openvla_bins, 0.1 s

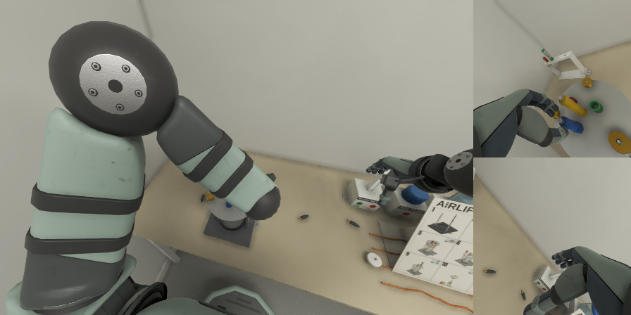R 349 69 423, 0 67 74, 27 -71 65, 81, tips 13 -10 103, 18 89 104, 3 90 105, -11 90 102. L -31 116 531, 1 65 76, 69 55 -47, 29, tips 12 -19 104, 20 -61 106, 5 -60 105, -8 -33 55. Base. Camera 717, 0 -68 -73

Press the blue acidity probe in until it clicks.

128 128 128 128 128 128 255 128 128 128 128 128 128 128 128 128 128 128 128 125 125 130 128 128 128 94 128 128 128 128 128 128 128 128 128 128 128 128 128 128 128
